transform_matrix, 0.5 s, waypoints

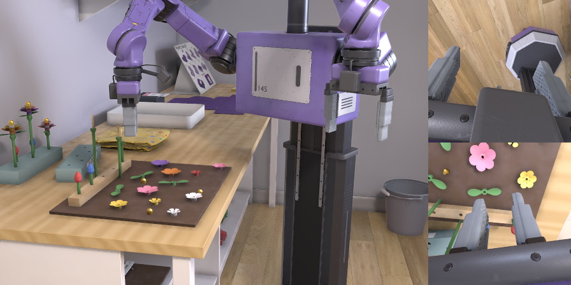R 566 -133 188, 0 0 -100, 69 72 0, 31. L 455 402 254, 0 0 -100, 0 -100 0, 94. Base. Camera 1353 845 484, -72 -64 -26, -67 74 0
right matrix: -0.725 0.689 -0.003 0.566 0.689 0.725 0.004 -0.133 0.005 0.001 -1.000 0.188; gripper: 0.031
left matrix: 1.000 -0.001 0.000 0.455 -0.001 -1.000 0.000 0.402 0.000 0.000 -1.000 0.254; gripper: 0.094
base: 0.000 0.000 0.000

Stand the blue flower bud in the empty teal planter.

right matrix: -0.202 0.979 -0.003 0.599 0.979 0.202 0.003 -0.221 0.004 -0.002 -1.000 0.129
left matrix: 1.000 0.000 0.000 0.455 0.000 -1.000 0.000 0.402 0.000 0.000 -1.000 0.254
